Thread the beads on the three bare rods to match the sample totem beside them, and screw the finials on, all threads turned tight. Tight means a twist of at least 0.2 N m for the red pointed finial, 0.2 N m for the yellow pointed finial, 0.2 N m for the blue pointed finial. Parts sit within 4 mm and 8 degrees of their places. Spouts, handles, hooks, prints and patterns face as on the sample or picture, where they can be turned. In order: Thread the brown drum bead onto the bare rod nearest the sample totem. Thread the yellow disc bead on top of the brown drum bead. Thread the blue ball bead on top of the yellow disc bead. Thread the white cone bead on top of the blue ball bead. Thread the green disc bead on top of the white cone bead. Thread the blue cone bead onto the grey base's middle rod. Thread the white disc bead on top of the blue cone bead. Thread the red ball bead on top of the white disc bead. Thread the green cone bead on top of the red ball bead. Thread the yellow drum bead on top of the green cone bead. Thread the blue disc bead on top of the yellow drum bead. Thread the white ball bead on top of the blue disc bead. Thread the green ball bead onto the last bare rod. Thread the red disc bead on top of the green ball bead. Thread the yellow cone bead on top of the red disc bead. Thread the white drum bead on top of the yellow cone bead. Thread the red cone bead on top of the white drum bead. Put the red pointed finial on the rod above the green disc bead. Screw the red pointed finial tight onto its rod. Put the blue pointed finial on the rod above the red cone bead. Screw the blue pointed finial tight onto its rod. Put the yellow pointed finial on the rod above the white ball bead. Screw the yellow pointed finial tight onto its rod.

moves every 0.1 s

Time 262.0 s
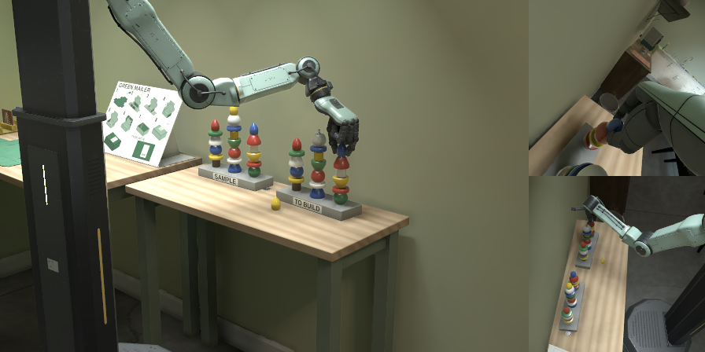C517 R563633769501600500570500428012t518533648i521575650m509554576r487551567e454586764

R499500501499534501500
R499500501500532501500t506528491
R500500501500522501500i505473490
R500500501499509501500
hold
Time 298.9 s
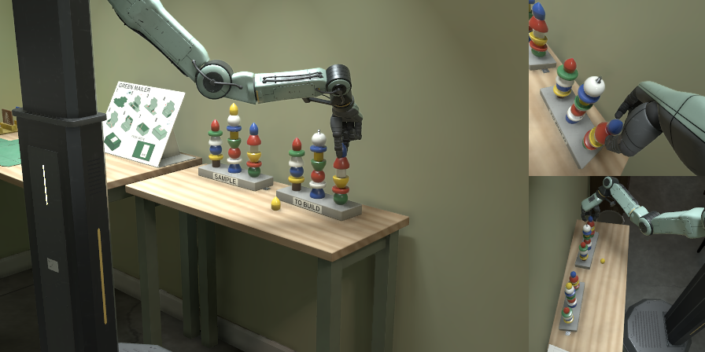C517 R563633770501600500534500594025t519526649i520587650m508552589r487548580e469575745

R500499500500474501500
R500499500500479501500
R500500500500482500500
R499500500500484500500
R499499501500491500500
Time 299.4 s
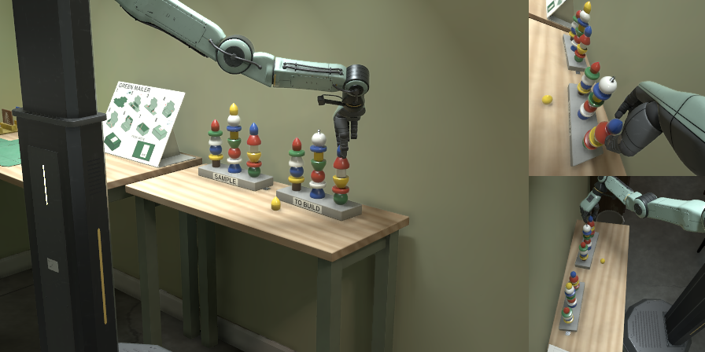C517 R563633770500600500498500600025t519526649i520587650m508552589r487548580e484558745

hold
hold
Ri500501500
R500500499500501501500t500504500i500497500
R500500499500502501500t500507500i500493500
R500500500500503500500t500510500i501490500
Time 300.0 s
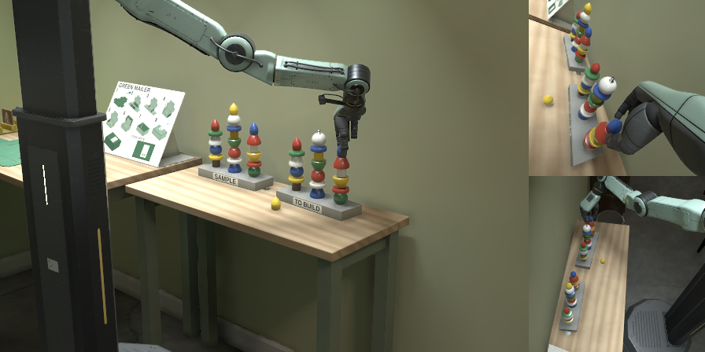C517 R563633770500600500499500600018t519530649i520583650m508552589r487548580e485556745

Rt500511500i501489500
R499499500500502500500t501499500i501492500
R500500501500504500500t502506498i501495498m500500499r500500499
R500501501500511500500t502517495i502485495m500500496r500500497
R500500500500518500500t503528491i504477491r500500496
